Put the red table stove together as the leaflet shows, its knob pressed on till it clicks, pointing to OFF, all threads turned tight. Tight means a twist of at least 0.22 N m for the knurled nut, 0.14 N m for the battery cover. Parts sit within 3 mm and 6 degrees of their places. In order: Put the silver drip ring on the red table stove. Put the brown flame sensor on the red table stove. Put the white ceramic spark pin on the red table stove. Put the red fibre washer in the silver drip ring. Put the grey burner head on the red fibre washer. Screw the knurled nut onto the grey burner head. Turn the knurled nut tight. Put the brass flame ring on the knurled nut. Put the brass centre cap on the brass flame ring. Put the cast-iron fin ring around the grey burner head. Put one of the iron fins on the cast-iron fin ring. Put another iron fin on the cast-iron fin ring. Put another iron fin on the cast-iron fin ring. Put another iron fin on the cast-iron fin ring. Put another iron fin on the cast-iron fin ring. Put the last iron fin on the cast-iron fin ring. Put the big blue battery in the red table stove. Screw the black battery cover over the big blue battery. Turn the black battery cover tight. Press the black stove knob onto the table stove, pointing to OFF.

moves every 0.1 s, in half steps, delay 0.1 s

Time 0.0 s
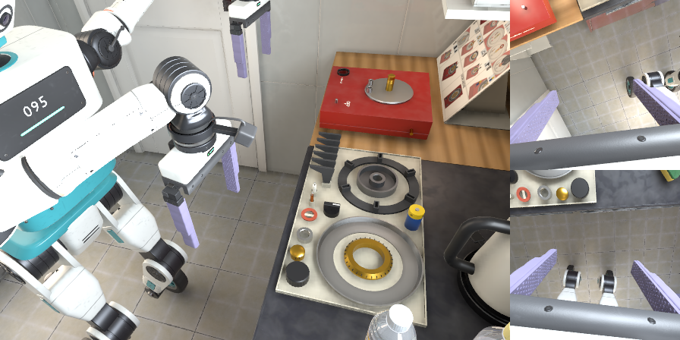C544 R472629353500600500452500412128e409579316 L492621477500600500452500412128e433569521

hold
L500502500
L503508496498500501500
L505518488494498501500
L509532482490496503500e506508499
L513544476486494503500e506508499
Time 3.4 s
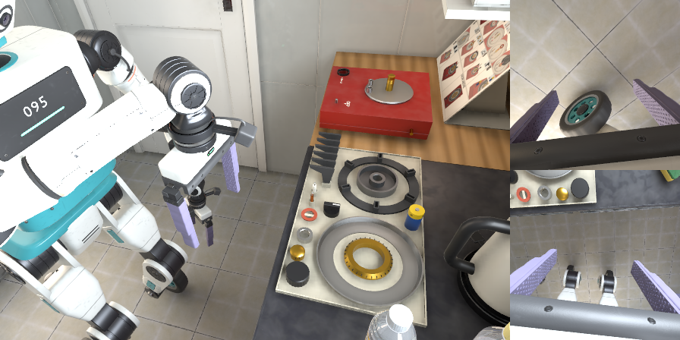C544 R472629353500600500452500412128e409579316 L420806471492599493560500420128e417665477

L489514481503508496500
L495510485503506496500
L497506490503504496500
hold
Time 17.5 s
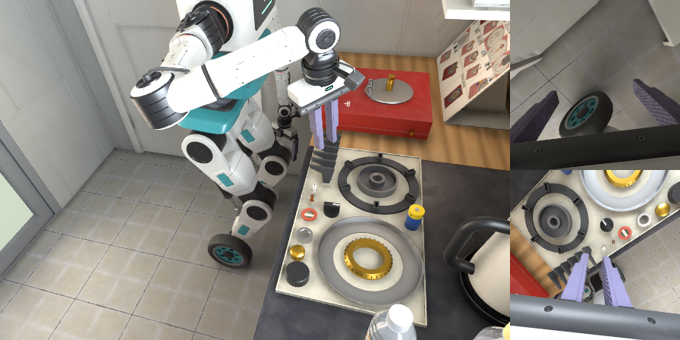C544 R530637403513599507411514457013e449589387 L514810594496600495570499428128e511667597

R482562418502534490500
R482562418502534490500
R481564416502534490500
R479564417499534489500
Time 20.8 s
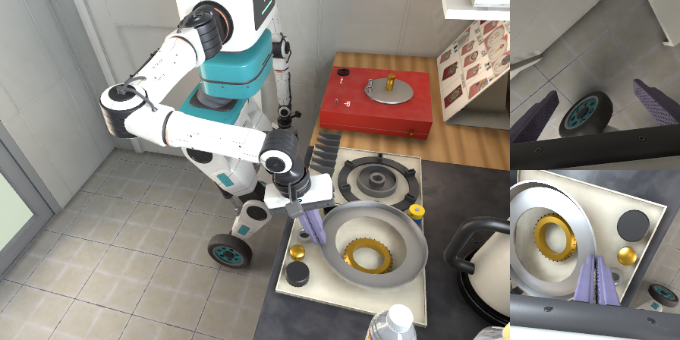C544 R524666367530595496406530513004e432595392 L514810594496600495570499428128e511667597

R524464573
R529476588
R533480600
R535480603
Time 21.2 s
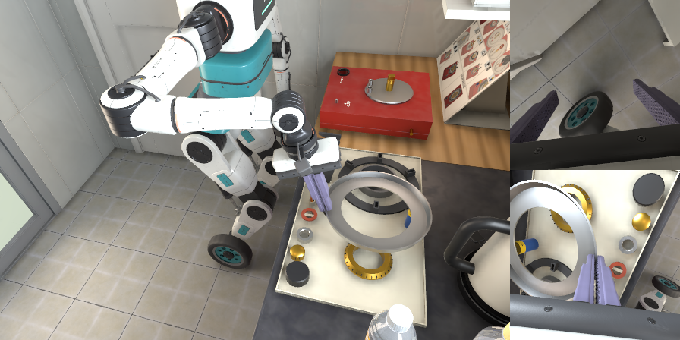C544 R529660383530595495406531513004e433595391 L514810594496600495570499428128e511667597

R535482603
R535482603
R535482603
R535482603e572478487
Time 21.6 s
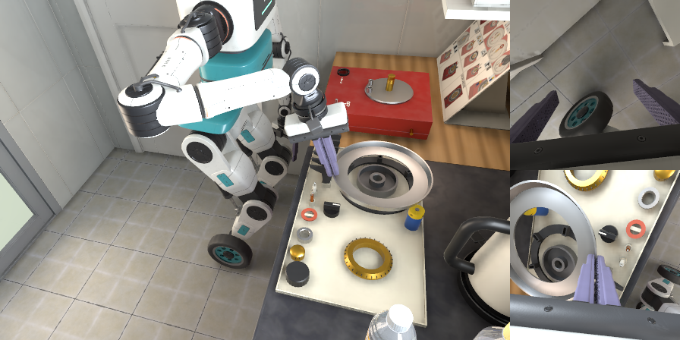C544 R538656409530595495406530513004e447592388 L514810594496600495570499428128e511667597

R534482601502500499500
R534480601
R533484604
R535480603e603468515
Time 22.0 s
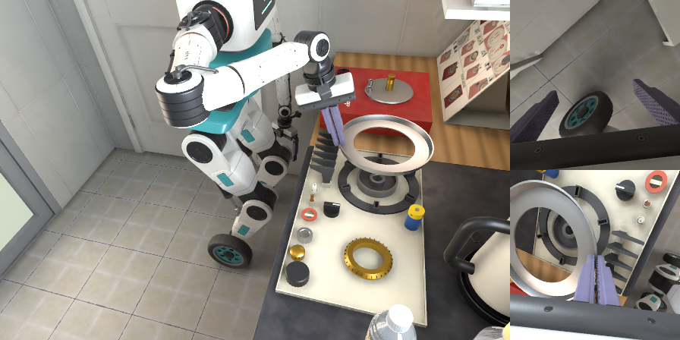C544 R544652429529595495405530513004e462588387 L514810594496600495569499428128e511667597

R535480603e605464524
R535482603e606468535
R535482603e606472544
R535480603e601474553
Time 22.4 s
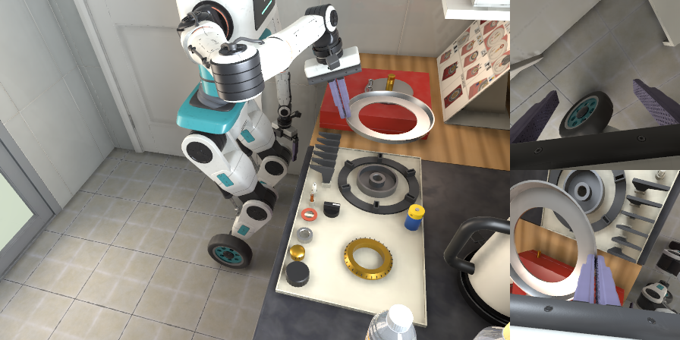C544 R552649453529595495405530513004e487580392 L514810594496600495569499428128e511667597

R534482601e595476563
R534484601e588478571
R534486601e581482576
R533494595e570488575
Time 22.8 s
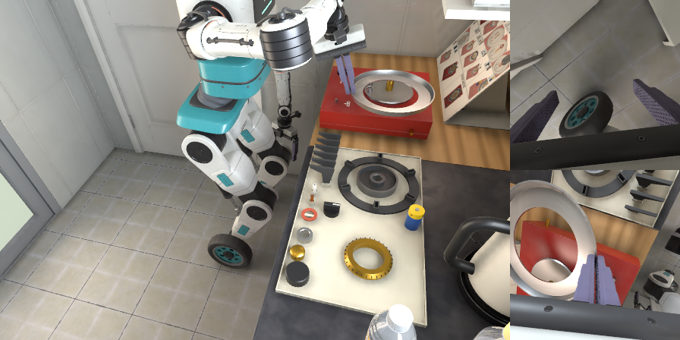C544 R560645476529596495405530513004e510574407 L514810594496600495570499428128e511667597

R529504586e559496571
R527524583e555510571
R526544581e550520571
R522548563
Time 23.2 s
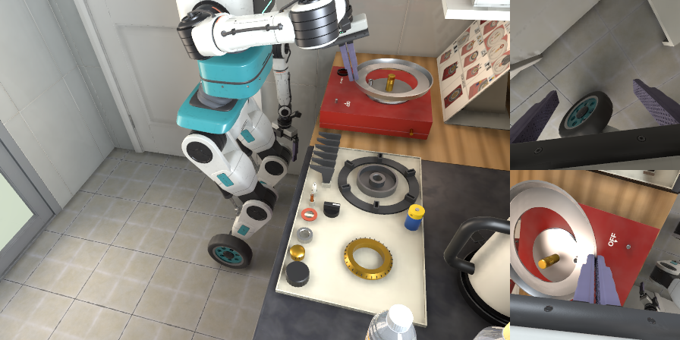C544 R566650498529596496405530513004e527575429 L514810594496600495570499428128e511667597

R514542538
R508524516
hold
hold
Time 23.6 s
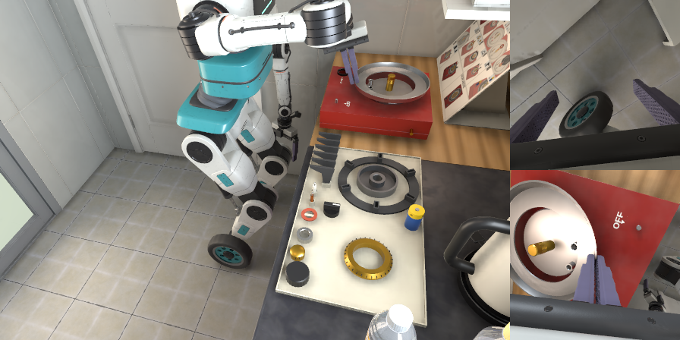C544 R569656503530595496405530513004e530578434 L514810594496600495570499428128e511667597

hold
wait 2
R499502498
R499506498500500496500
R500510500
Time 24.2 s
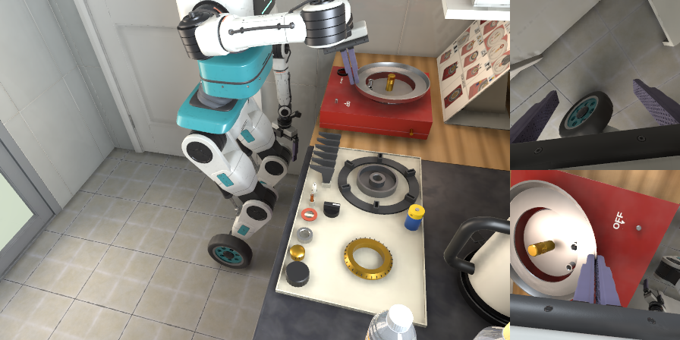C544 R568656503530595496406530513004e530579434 L514810594496600495570499428128e511667597

R502510499
R500510500
R500508500
R500508500
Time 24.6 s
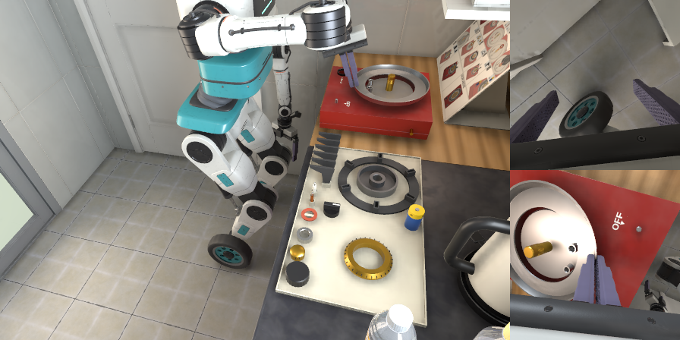C544 R568659502531595496406531513004e530580433 L514810594496600495570499428128e511667597

R500510500
R500510500
R500510500
R500510500
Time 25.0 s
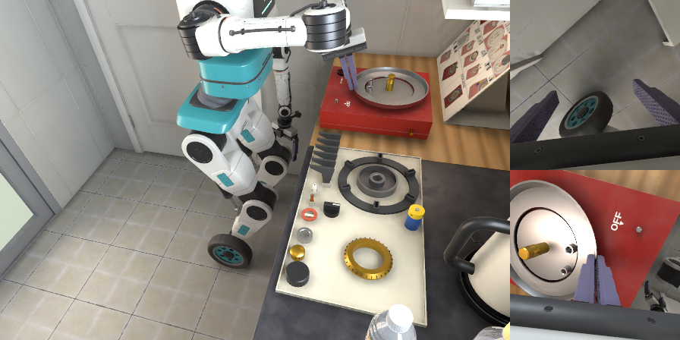C544 R568661502531595496406531513004e531581433 L514810594496600495570499428128e511667597

R500510500
R501508502
R500506500
R500502500
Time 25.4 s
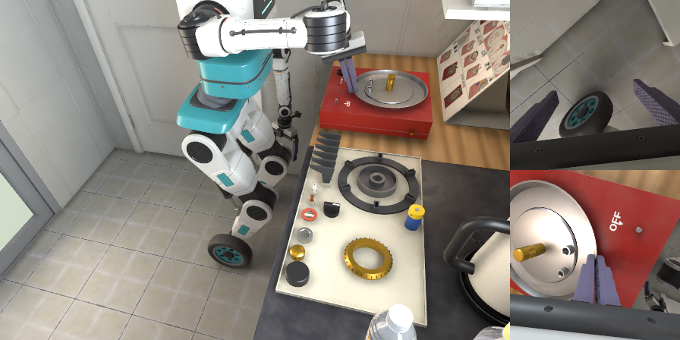C544 R568663503531595496406531513004e531582434 L514810594496600495570499428128e511667597

hold
hold
R500502500500500500510
R500500500500500500508
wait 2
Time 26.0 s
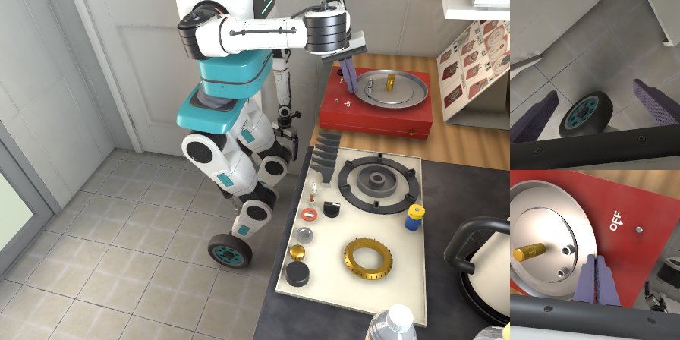C544 R568663503531595496406531513004e531583434 L514810594496600495570499428128e511667597

hold
hold
hold
R495478498
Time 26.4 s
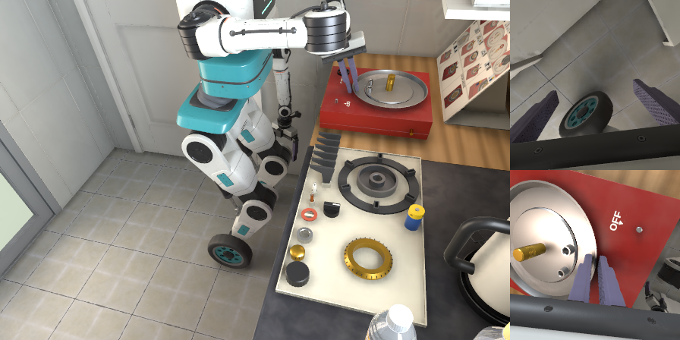C544 R568664503531595496406531513012e531582434 L514810594496600495570499428128e511667597

R488458493501498502508
R480460468500492504500
R473476440500488504500
R465490419501484506500
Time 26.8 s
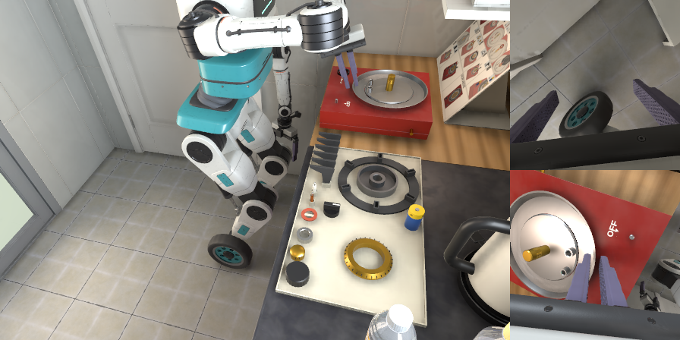C544 R565656498530595498405530509020e528579429 L514810594496600495570499428128e511667597

R459500407500482509500
R456504401499482512500
R455506399499482512500e416504419
R455508399498480510500e409506427
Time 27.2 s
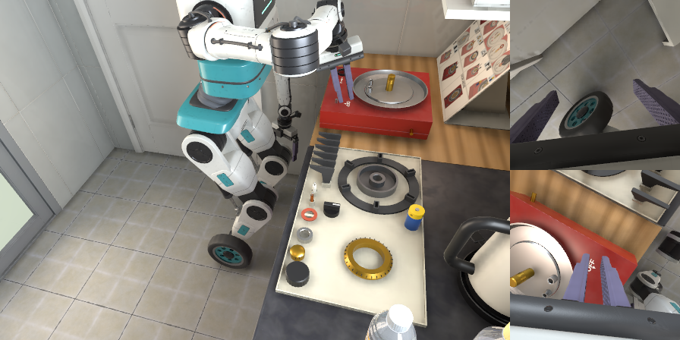C544 R555656474523597502403523494020e508580405 L515810594496600495569499428128e510667597

R456506401498480510500e404512435
R455506399496482511500e404514444
R455506399496482511500e403514456
R455508399496480511500e405516464
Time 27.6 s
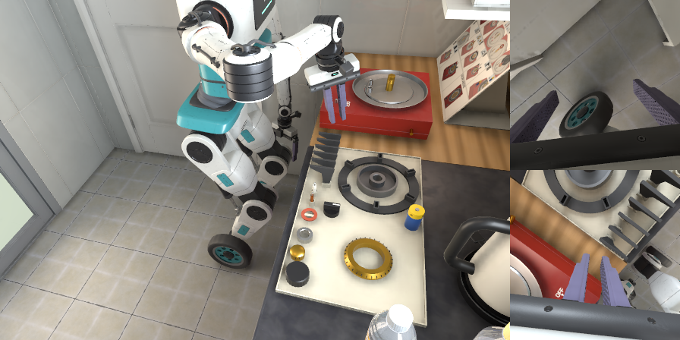C544 R546657454517599504403517481020e492582394 L514810594496600495570499428128e511667597

R455508399496480511500e407516474
R457506398495480509500
R457506398495480509500
R455508399495482509500
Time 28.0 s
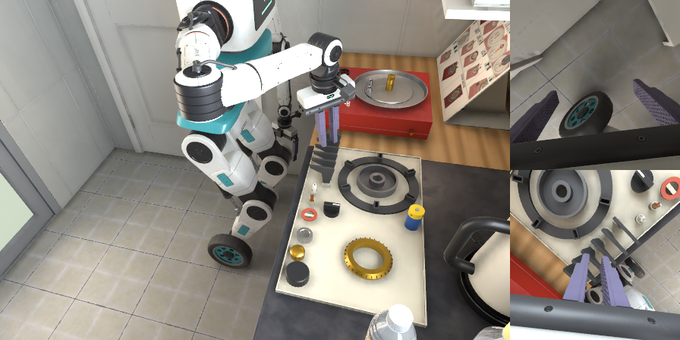C544 R535659429509600504407509464020e465587387 L514810594496600495570499428128e511667597

R455510399495482509500
R459518402494480510500
R463526409493482508500
R471534432495486507500
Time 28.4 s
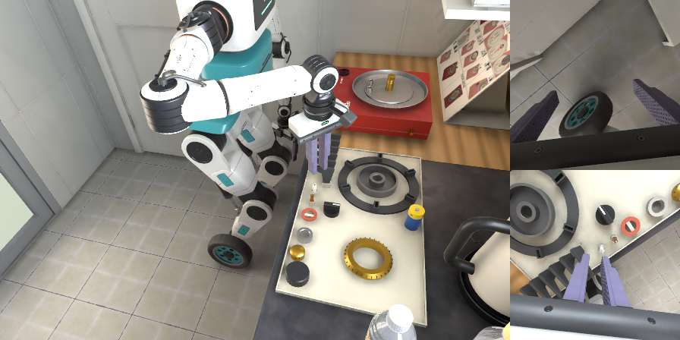C544 R526663407502600502413503451020e452591387 L514810594496600495570499428128e511667597

R481536456497492504500
R492524479498496501500
hold
hold
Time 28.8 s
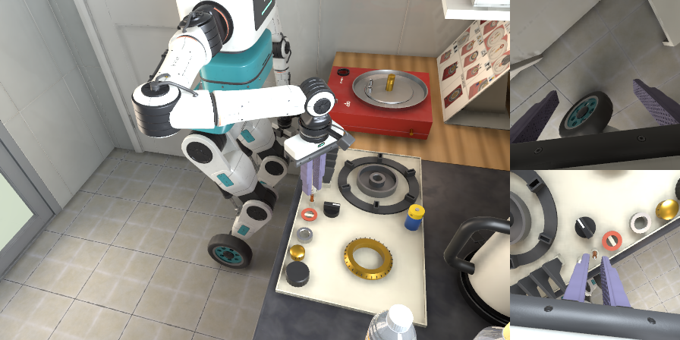C544 R523668401500600501415501448020e450592387 L514810594496600495570499428128e511667597

hold
R502520499
R502538499
R500540500
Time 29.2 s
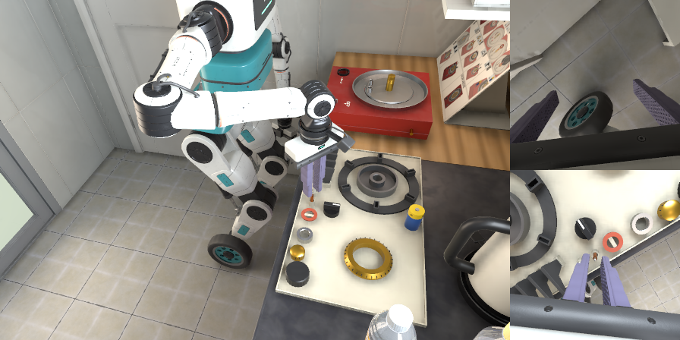C544 R523672401500600500415500448020e450593387 L514810594496600495570499428128e511667597

R503532501
R503518501
hold
hold
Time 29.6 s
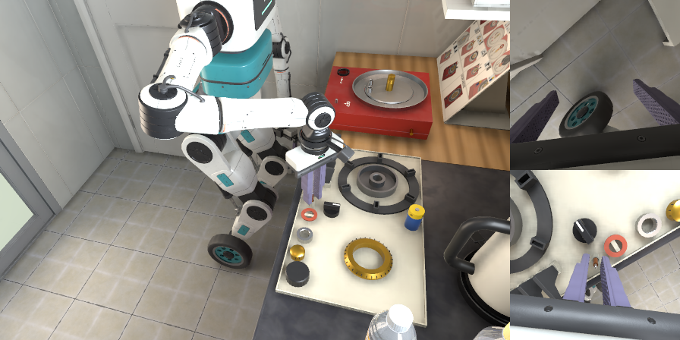C544 R524677401500600500415500448020e452593387 L514810594496600495570499428128e511667597

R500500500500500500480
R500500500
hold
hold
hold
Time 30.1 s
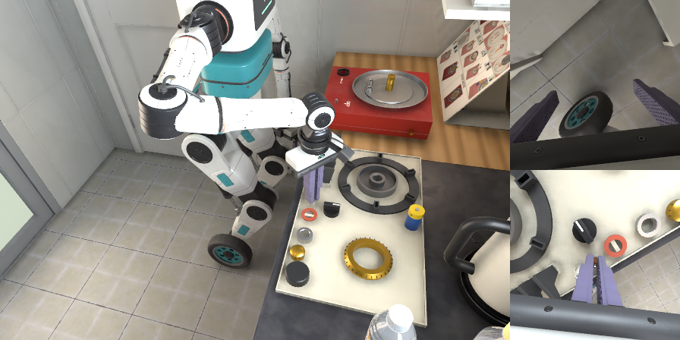C544 R524677401500600500415500448007e451593387 L514810594496600495570499428128e511667597

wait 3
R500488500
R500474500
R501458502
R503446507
